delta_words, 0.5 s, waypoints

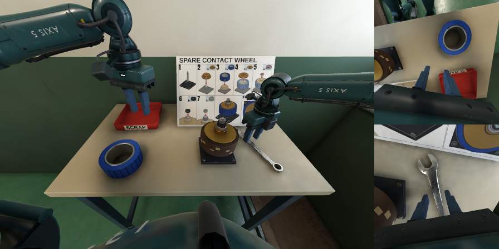R 250 352 341, 0 100 0, 92 0 39, 40. L -139 203 313, 0 100 -1, -93 0 38, 34. Base. Head 8 40. Camera 383, 0 64 77, 100 0 0

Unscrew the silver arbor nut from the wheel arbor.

R right 1 down 18 near 1 tipaway 0 L right 0 B500500500
